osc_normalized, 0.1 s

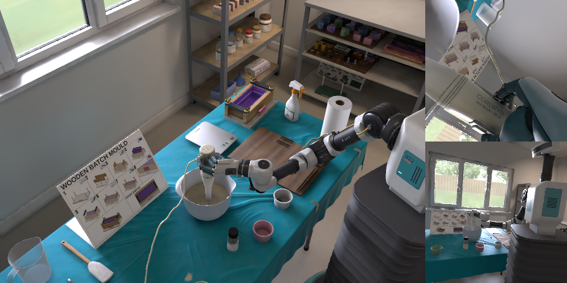R 464 -562 295, 12 -99 0, 99 12 0, 47, tips 15 14 124, 23 75 125, 6 77 125, -10 43 56, -22 42 51. Base. Camera 1081 429 1434, -40 -62 -67, -84 54 0

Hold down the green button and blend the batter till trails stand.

[0.000, 0.000, 0.000, 0.000, 0.000, 0.000, 0.33, 0.000, 0.000, 0.000, 0.000, 0.000, 0.000, 0.000, 0.000, 0.000, 0.000, 0.000, 0.000, 0.000, 0.000, 0.000, 0.000, 0.000, 0.000]
